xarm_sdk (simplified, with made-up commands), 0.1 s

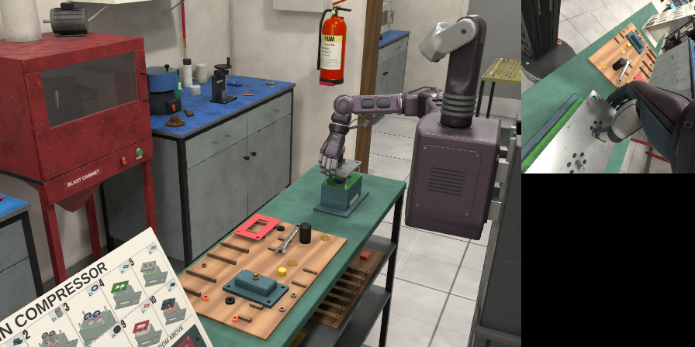R 408 -394 147, 2 -27 -96, 8 96 -27, 46, tips 13 11 105, 18 69 105, 3 69 105, -11 69 102, -23 65 92. Base. Camera -14 1079 775, 39 -83 -39, -91 -42 0
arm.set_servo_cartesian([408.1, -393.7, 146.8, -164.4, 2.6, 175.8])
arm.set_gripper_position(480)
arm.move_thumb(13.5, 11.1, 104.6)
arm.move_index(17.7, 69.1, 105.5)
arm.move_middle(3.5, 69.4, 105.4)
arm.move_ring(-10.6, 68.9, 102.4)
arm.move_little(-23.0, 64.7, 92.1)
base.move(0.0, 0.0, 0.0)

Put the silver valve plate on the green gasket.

arm.set_servo_cartesian([404.6, -401.0, 149.1, -163.7, 2.6, 175.8])
arm.set_gripper_position(322)
arm.move_thumb(14.3, 42.9, 95.6)
arm.move_index(17.4, 49.8, 102.4)
arm.move_middle(4.0, 58.4, 103.5)
arm.move_ring(-10.6, 63.9, 101.2)
arm.move_little(-22.9, 64.6, 92.1)
base.move(0.0, -0.1, 0.0)
